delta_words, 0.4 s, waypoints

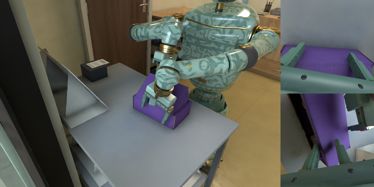R 86 396 701, -19 95 -23, -63 -30 -71, 35. L 57 483 588, -19 96 18, -73 -26 63, 100. Base. Camera 534, 0 55 83, 100 0 0

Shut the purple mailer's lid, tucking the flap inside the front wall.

R left 1 down 4 tipnear 1 tipleft 1 close 1 L down 1 away 1 cw 1 B500500500
